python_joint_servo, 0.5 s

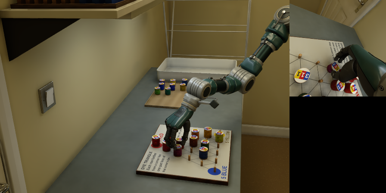R joints 41 14 -10 64 9 -64 12, 725 -235 65, 5 -1 -100, 99 -15 5, 32, tips 15 24 124, 24 70 125, 6 71 125, -10 42 56, -22 42 51. Torso joints 792. Base. Camera 1589 511 708, -64 -68 -37, -72 69 -4
arm.servo_j([0.710, 0.236, -0.178, 1.118, 0.156, -1.117, 0.217])
arm.gripper.move(0.032)
arm.move_thumb(0.015, 0.024, 0.124)
arm.move_index(0.024, 0.070, 0.125)
arm.move_middle(0.006, 0.071, 0.125)
arm.move_ring(-0.010, 0.042, 0.056)
arm.move_little(-0.022, 0.042, 0.051)
torso.move(0.792)
base.move(0.000, 0.000, 0.000)

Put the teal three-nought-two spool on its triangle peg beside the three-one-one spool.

arm.servo_j([0.522, 0.337, -0.059, 1.474, 0.074, -1.338, 0.397])
arm.gripper.move(0.038)
arm.move_thumb(0.015, 0.020, 0.124)
arm.move_index(0.024, 0.073, 0.125)
arm.move_middle(0.006, 0.073, 0.125)
arm.move_ring(-0.010, 0.041, 0.064)
arm.move_little(-0.021, 0.040, 0.057)
